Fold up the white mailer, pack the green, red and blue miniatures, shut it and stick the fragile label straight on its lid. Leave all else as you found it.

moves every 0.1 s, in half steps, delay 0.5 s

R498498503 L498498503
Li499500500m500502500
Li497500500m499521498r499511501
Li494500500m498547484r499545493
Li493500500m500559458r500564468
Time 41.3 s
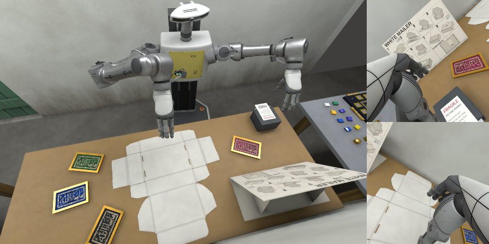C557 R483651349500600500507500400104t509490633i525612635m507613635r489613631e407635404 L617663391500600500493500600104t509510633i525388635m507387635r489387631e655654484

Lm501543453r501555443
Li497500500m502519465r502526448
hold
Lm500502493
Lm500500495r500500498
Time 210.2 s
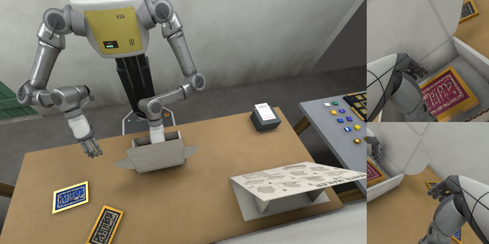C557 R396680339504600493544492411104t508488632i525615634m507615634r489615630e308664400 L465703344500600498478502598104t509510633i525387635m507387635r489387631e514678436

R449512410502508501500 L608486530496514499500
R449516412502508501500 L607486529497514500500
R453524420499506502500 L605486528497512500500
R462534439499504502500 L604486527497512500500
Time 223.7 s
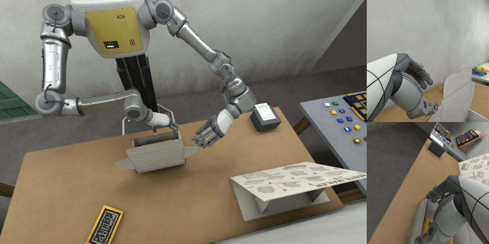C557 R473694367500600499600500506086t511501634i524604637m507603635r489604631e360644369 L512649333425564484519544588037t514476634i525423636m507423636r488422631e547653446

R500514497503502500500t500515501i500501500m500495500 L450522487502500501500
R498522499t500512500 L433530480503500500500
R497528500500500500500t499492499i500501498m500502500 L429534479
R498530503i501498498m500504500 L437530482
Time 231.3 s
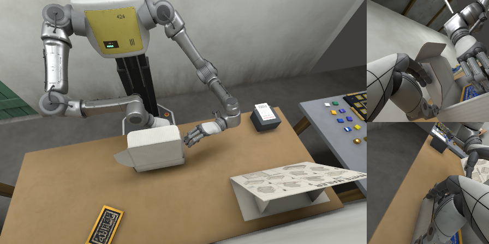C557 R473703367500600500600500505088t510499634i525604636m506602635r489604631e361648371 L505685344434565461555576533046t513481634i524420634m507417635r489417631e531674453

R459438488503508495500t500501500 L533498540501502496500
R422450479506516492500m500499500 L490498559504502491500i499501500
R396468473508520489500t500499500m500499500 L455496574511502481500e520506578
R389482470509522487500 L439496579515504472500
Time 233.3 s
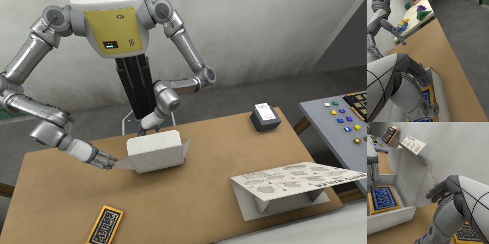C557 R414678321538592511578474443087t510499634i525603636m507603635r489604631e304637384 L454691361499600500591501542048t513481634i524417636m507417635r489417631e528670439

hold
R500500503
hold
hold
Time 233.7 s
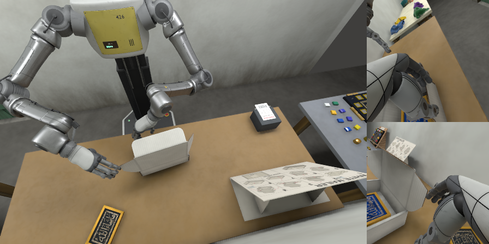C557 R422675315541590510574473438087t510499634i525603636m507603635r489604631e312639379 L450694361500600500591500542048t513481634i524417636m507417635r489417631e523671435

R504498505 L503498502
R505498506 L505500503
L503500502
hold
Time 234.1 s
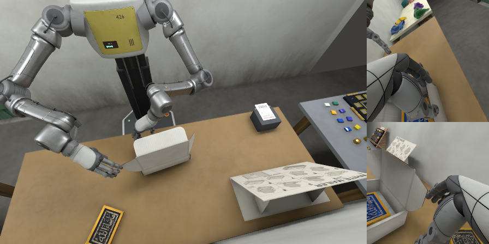C557 R423675315541591510573473438087t510499634i525603636m507603635r489604631e313639379 L449694361500600500591500542048t513481634i524417636m507417635r489417631e523671435

hold
L495506494500484500500
Ri500500499 L488514486500472500500
L490522490498480499500
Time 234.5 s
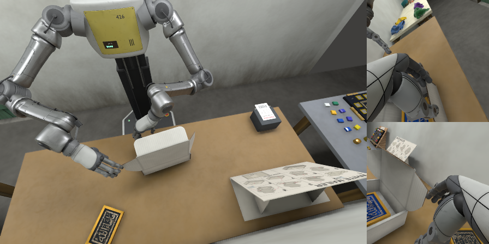C557 R424676315541591509573473438087t510499634i525603636m507603635r489604631e313640379 L450694361500600500591500542048t513481634i524417636m507417635r489417631e523671435

R503498500500498500500 L497528498
R513502492500486500500 L500530503
R520504489500474500500i500500501e536468467 L502528504
R509506511500480500500e512476484 L503518502
R492510539e481498509
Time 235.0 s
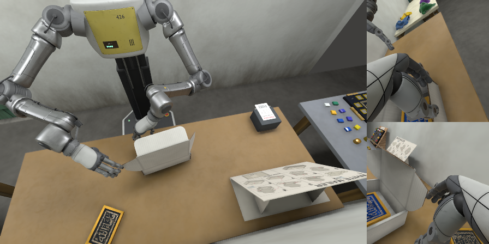C557 R424676315541591509573473438087t510499634i525603636m507603635r489604631e313640379 L449696359500600500586500551048t513481634i524417636m507417635r489417631e521674436

R486516554i501501500 L498502503
R492522556 Lm500498501
R503526554i502500500 Lm501497501
R515526552 Lm501496501
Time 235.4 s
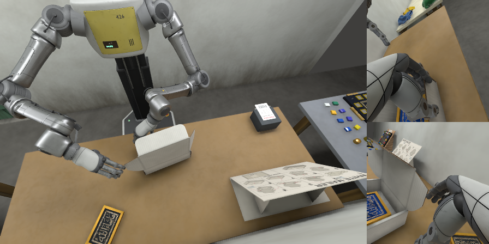C557 R426676314540590514579473446087t510499634i524602635m507603635r489604631e317636375 L448702358500600500584500554047t513481634i524417636m506418635r489417631e519676438

R529518545
R541510536i502500500 Lm501496501
R549500525 Lm502495501
R556496515
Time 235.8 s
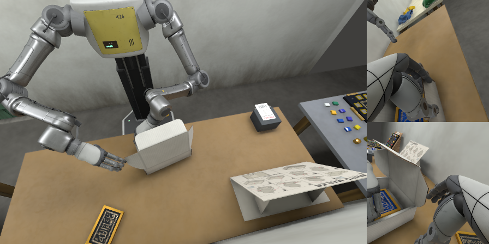C557 R424679323540590514581472448087t510499634i523603635m507603635r489604631e311637379 L449702358500600499584500554046t513481634i524417636m506420635r489417631e519676439

R557494506 Lt500501500
R546494501
R496496499i501503499 Lm502495501
R443500497 L499498502
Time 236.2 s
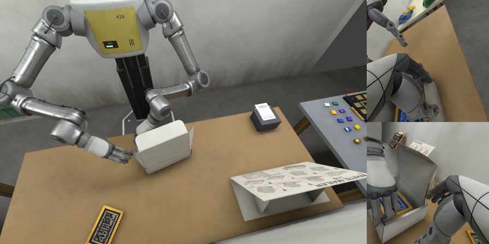C557 R429683332540590515581473448087t510499634i525602636m507603635r489604631e312643382 L449702358500600499584500554046t513481634i524417636m506419635r489417631e519676439

R419500487i500503499 L496472502m501496500
R423494477498498499500 L502444504
R458470473495494494500i499500500 L534436512499500504500t500502500
R492446473491488491500i499499501 L567444523497496510500t500502500i500498500m499500500r500498500e547484531
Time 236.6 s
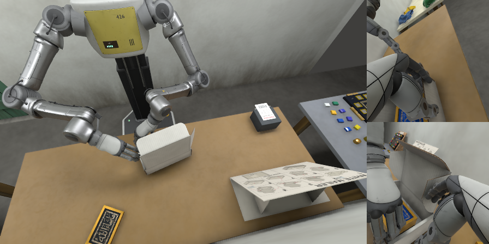C557 R440682333540590515581473448086t510499634i526601636m507603635r489604631e321647379 L449702358500600499584500555046t513480634i524417636m506418635r489417631e519676439

R516426470486482488500 L591458530495492514500t499505500i500495500m499498500r500494500e555492561
R529418466486480485500 L601470535494490518500t499508500i500491500m499495500r500491500
R549426466484478484500i500499500 L601476535494492518500t498510500i500489500m500491500r500489500
R565444470484478484500 L602478533494492518500t498511500i500489500m500490500r500489500
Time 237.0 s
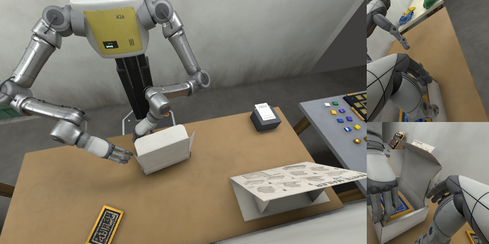C557 R426682330540590515581472448088t510499634i526604635m507603635r489604631e310641382 L449697358500600499584500554049t513481634i524417636m508414636r489417631e521674437

R577468478486482485500 L601478530494490518500t498511500i500489500m500489500r500489500e544484583
R580488488489486487500 L601476527493490517500m500492500r500492500e536482574
R567500496493492493500 L599470519494490515500e532478559
R550502499 L597464508496490517500e527476539
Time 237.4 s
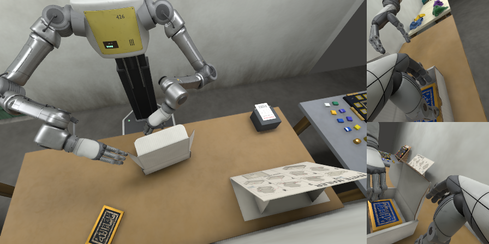C557 R428668322547587512583460461087t510499634i525603636m507603635r489604631e312634377 L466687364490599496581511558057t513486634i525413636m507412636r488412631e532672449

R526502501 L587456488494490518500t500501500
L579450468493490517500
L566444449494490515500
L554444438494492515500
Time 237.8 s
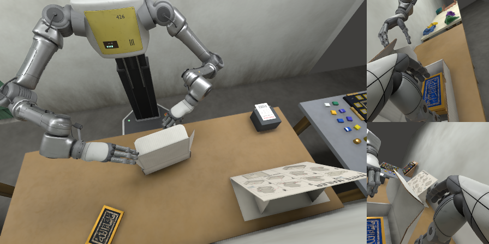C557 R444660317555583511583448478087t510499634i525602636m507603635r489604631e328637371 L488682370477597489574525562083t510499634i525399636m507399636r488398631e543668468

L537446428493490517500
L517454421493490517500
L485470421495492514500
L456488424495492511500
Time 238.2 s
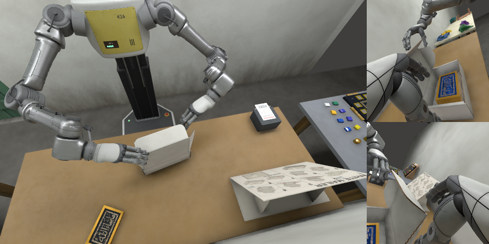C557 R451661317555583510582447480087t510499634i525602636m507603635r489604631e334638369 L507673367465592482565537566087t510501634i525398636m507398636r488397631e548663473

L444500441
L447506460
L465504480
hold
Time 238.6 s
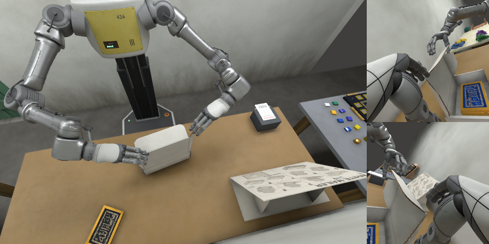C557 R451661316555583510582447479087t510499634i525602636m507603635r489604631e334638369 L516661351455586476555548568087t510501634i525398636m507398636r488397631e548660460

hold
hold
hold
hold
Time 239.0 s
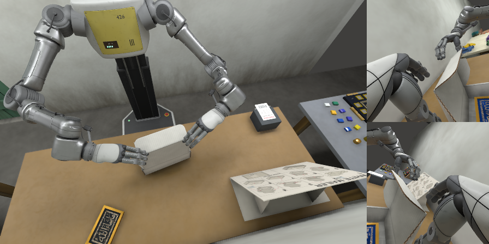C557 R451661316556583510582447479087t510499634i525602636m507603635r489604631e334637369 L506661337451583473550552569087t510501634i525398636m507398636r488397631e542662449

R496498502 L496498502
R494496501 L493498503
R494496501
R496498502 L496498502
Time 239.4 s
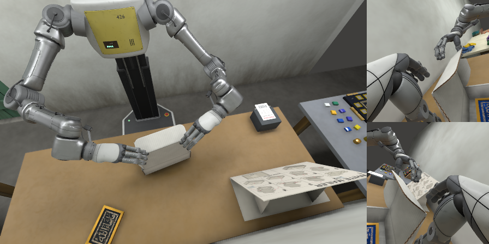C557 R451661316555583510582447479087t510499634i525602636m507603635r489604631e334638370 L505661336451583472550552569087t510501634i525398636m507398636r488397631e541662448

hold
hold
R496498502 L497498500
R490498500500502500500 L490498497500502500500 B500500502
R481498499 L483498493 B500500506
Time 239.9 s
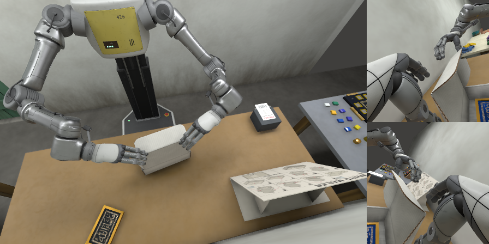C557 R450661316555583510582447479087t510499634i525602636m507603635r489604631e333637370 L504661336451583472550552569087t510501634i525398636m507398636r488397631e541663448

R472498498500504500500 L476496488500504500500 B500500511
R465498495500506500500 L470498484500506500500 B499499514
R460496494500506500500 L463498479500506500500 B499499516
R453496494500508500500 L457496477500508500500 B499500519
R450498491500508500500e464494509 L457496474500508500500 B499500521
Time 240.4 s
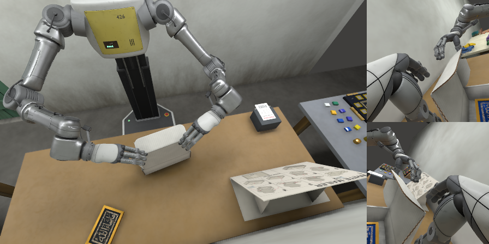C557 R450661316555583510582447479087t510499634i525602636m507603635r489604631e333638370 L504661336451583473550552569087t510501634i525398636m507398636r488397631e541663448

R453500491500508500500 L457498474500508500500 B499499521
R453498491500508500500 L457498474498508499500 B499499520
R450498491500508500500 L457498474498508499500 B500500520
R454498492500508500500 L460496477499506502500 B500500519
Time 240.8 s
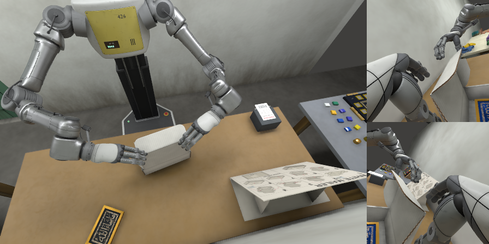C557 R450661316556583510582447479087t510499634i525602636m507603635r489604631e332638368 L503661336451583473550552569087t510501634i525398636m507398636r488397631e540662448

R463498493500506500500 L467498481499506502500 B499499516
R469500495500504500500 L473498486500504500500 B499499513
R476498500500504500500 L478496489500504500500 B500500510
R486496500 L486498495 B500500506
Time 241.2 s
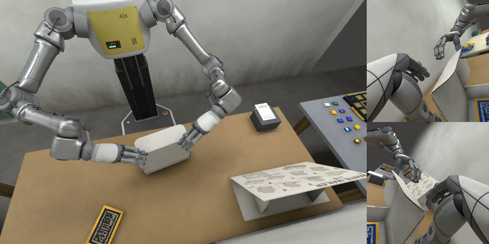C557 R450661316555583510582447479087t510499634i525602636m507603635r489604631e330636366 L504661336451583473551552569087t510501634i525398636m507398636r488397631e539661448

L496500499
hold
hold
R501498506 L498498506
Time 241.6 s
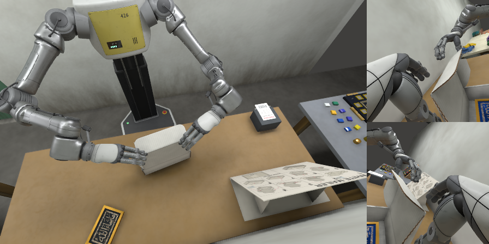C557 R450661316556583510582447479087t510499634i525602636m507603635r489604631e329636365 L504661336451583473550552569087t510501634i525398636m507398636r488397631e537661448

R508500513500496500500 L496500517500496500500
R515504520500492500500 L491500526500492500500
R517506524500494500500 L484504523498492499500
R519506526 L474508513
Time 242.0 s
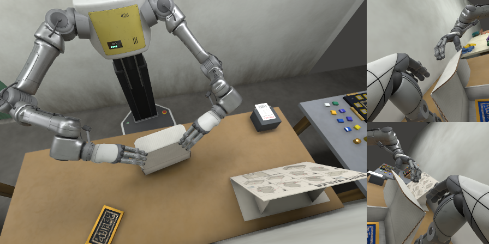C557 R450661316555583510582447479087t510499634i525602636m507603635r489604631e329636364 L504661336451583473550553569087t510501634i525398636m507398636r488397631e537660448

R519510521 L469510502
R520514517 L471514496
R516518516498498499500 L476520500499502502500t500498500
R508520520496496495500 L480522508496504502500
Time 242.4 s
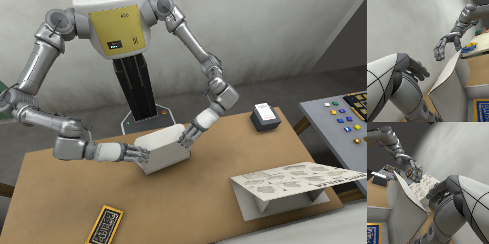C557 R452662319555583512583447482087t510499634i525602636m507603635r489604631e330637364 L503661339452583471547553571087t510501634i525398636m507398636r488397631e537662452

R493520534493488490500t500502500 L480520528486512502500t501496500
R481518548489482485500 L478518545479518502500
R477520553487478484500t500502500 L477520553479522502500
R477522553486476485500t500502500 L476522551480526501500t501497500
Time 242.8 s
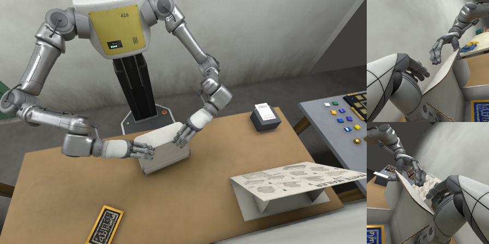C557 R456664323555583512583447483088t510498634i525602636m507603635r489604631e332638364 L497664339453583470547553571089t510503634i525398636m507398636r488397631e535665453

R480526549485474487500 L478528548481526499500
R482532546483472490500t500503501 L480532545482526497500
R484536543483472493500e510530517 L483536542483528493500t500498501
R485538541483472496500e512522511 L482540539484528491500t500499501
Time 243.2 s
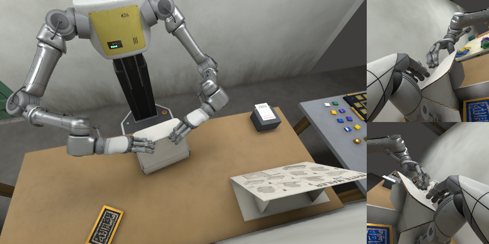C557 R454669330560579513580440495088t510498633i525602636m507603635r489604631e330645368 L493669346449579466553560560087t510501633i525398636m507398636r488397631e533670458

R486542537482472497500e516520509 L483544537485528490500
R489536529484474498500t501504500e518514503 L485542531488524489500
R492496504488482499500 L492520519502514484500t500499500
R501458478493488500500 L496496509515504476500
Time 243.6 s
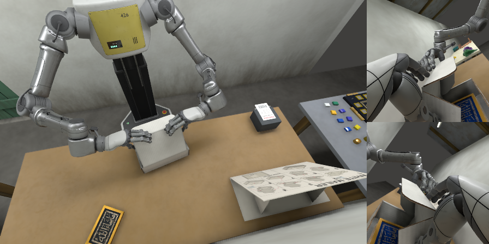C557 R450675340564576515574435518088t510498634i525603635m507603635r489604631e329655375 L488675356445576466565565540085t510499633i525398636m507398636r488397631e532674464

R533460457493488500500 L498484503521500473500
R569484448490486500500 L499482502522498472500t500501500i501501500
R588502445489484502500 L500482500522498472500
R593512448489486502500 L497484500521500473500i502500499
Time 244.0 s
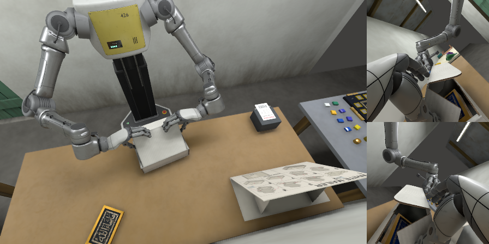C557 R447683347562577517567437539088t510498634i525603636m507603635r489604631e330659377 L485683363445578469576562521086t510500634i524397636m507398636r488397631e531676466

R592522460487486501500t500503501 L496482499520500472500
R587532474487486501500t500499500 L493480500520498472500
R576544493489486502500t500498500 L493480500521498473500i500501500
R559552510489488502500t500497500 L491482499521498473500
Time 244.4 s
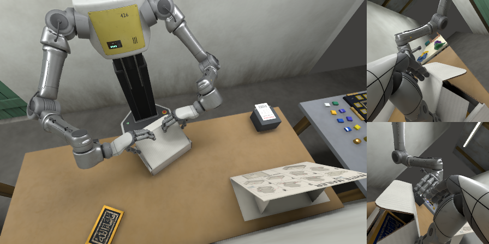C557 R456677337561578518563440549087t510499633i525603636m507603635r489604631e342655370 L486681364463591482586541530088t510501634i524397636m507398636r488397631e537669462

R529552521492492501500e562488510 L492482497520498472500
R504542522e521504508 L490484497519498474500
R491530513 L490488497512500484500i500500501
Rt499493499
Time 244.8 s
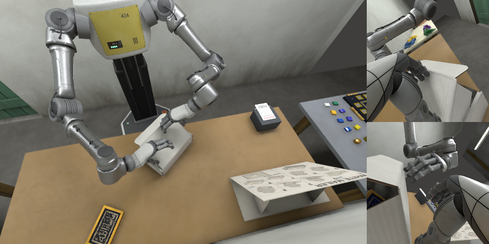C557 R476684329558579519556444560084t511502634i525603636m507603635r489604631e372648364 L486678364482598497592517535087t510500634i525397635m507398636r488397631e541659453

R498524506t498488499
Rt498485498
R497522508506500499500t497483498
Rt499491498 L499498502
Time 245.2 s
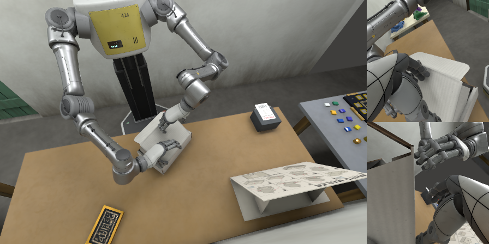C557 R482691332557580517553448567079t511507635i525603636m507603635r489604631e385645365 L485674364502599511593494538086t510500634i525398635m507397636r488397631e541650442

Rt500499500 L498496506
Rt500502500
Rt501505501 L499496504
Rt501505501
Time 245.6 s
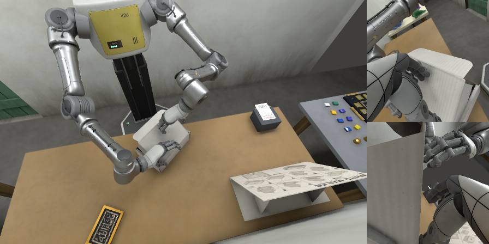C557 R482695332556581518554448567088t510498634i525603636m507603635r489604631e385647366 L486675363502599512593493537086t510500634i525398636m507397636r488397631e540650441

hold
Li500500499
R500496503 L495502504
R504494501 L491510506
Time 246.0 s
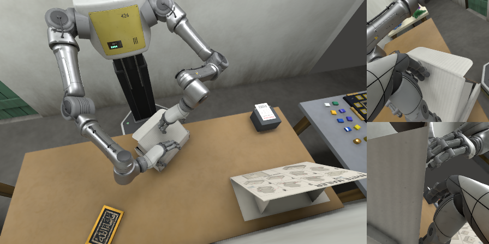C557 R482695332557580518553447566091t510495633i525603636m507603635r489604631e385647366 L486674364502599512593493537086t510500634i525398636m507397636r488397631e541650441

R507492500 L489516509i500499500
R508492499 L489516509
R508492499 L489516509501500498500
R507492500 L489518509
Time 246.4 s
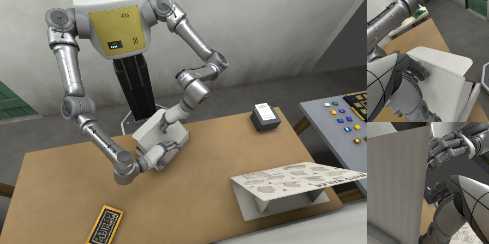C557 R482695332557580519553447566087t510499634i525603636m507603635r489604631e385647366 L486674364502599512593494537086t510500634i525398635m507397636r488397631e541649441

R503494502 L493514507
hold
R498496503 L498500503
hold
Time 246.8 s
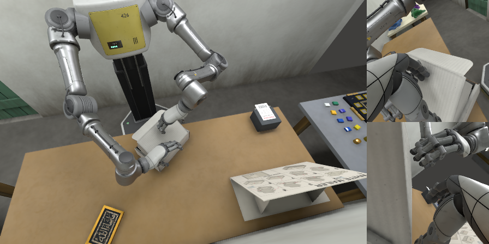C557 R484694331557580519553447566087t510499634i525603636m507603635r489604631e389645366 L484678365502599512593494537086t510500634i525398635m507397636r488397631e540651442

hold
hold
R489498502 L493500500 B500501501
R480496498500502500500 L483500496500502500500 B500503503
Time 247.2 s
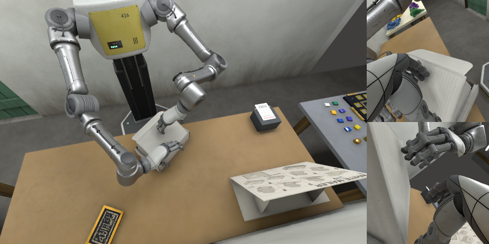C557 R485693331557580519553447566087t510499634i525603636m507603635r489604631e391643366 L483680366502599512593493537087t510500634i525397635m507397636r488397631e540653443

R472496495500504500500 L474498491 B501506506
R461498492500504500500 L466498488500504500500 B502508509
R452498488500504500500 L459500485500506500500i500499501 B502510512
R443498484500506500500 L453500484500506500500 B501512514
R438498483500506500500 L446498483498506499500 B501514515
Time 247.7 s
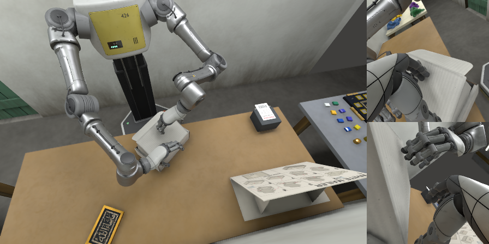C557 R485693331557580519553447566087t510499634i525603636m507603635r489604631e391643366 L483680366502599512592493537086t510500634i525398635m507397636r488397631e540653443

R434496483500506500500e446504493 L441498483498506499500i500499500 B502514516
R432496481500506500500e446502493 L441500480500506500500 B502514516
R433498480501506498500e451504497 L442500478500506500500 B502515516
R437498482501506498500e455504498 L443500479498506499500i500500499 B502515516
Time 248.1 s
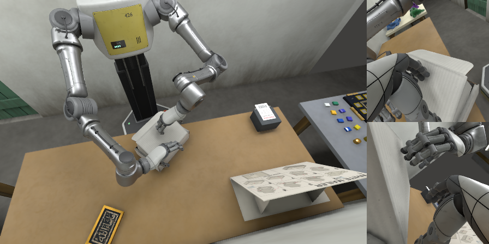C557 R485693330556580518554447566087t510499634i525603636m507603635r489604631e388647365 L483680365502599513593493537086t510500634i525398636m507397636r488397631e540653442

R444498485500506500500 L450498484498506499500 B502513515
R450498487500504500500 L458498487500506500500 B502511513
R456498489500504500500 L462498488 B502509510
R467500491 L471500492500502500500i501500500 B501507508
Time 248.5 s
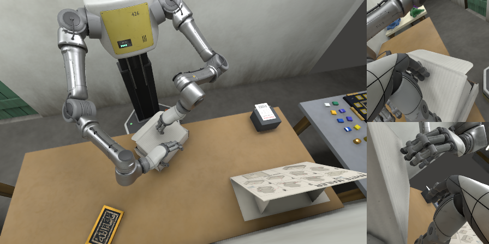C557 R484693331556581518554448566087t510499634i525603636m507603635r489604631e386650364 L482680366502599513593493537087t510500634i525397636m507397636r488397631e541653441

R479498495500502500500 L481500496 B500504505
L493498500498502499500
L496498502
R498498503
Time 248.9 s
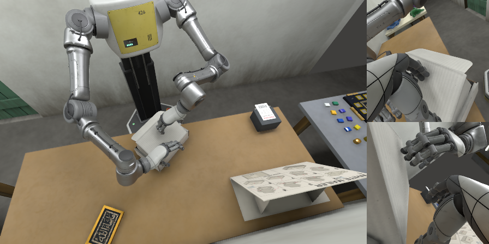C557 R485693331557580518553447566087t510499634i525603636m507603635r489604631e386651364 L483680366502599513593493537087t510500634i525397635m507397636r488397631e543652441

hold
hold
hold
R504496518500486500500 L500498503
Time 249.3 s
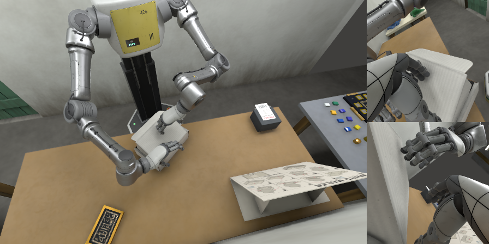C557 R485693331557580518554447566087t510499634i525603636m507603635r489604631e386652364 L483680366503599512593493537087t510500634i525397635m507397636r488397631e543652441

R508494533498472499500 Li499500500
R513492541497466500500
R513494541499464502500
R514492539499464502500
R511494540499466502500
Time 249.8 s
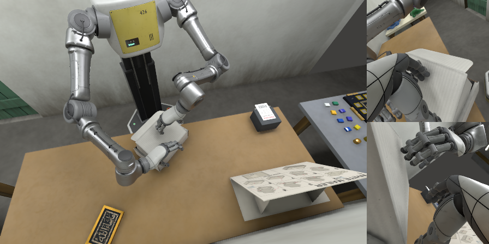C557 R485693331557580518554447566087t510499634i525603636m507603635r489604631e386652364 L482680366503599512593493537087t510500634i525397635m507397636r488397631e543652441

R508498540499466502500
R503500541500468500500
R495506538500476500500
R485514531499486502500
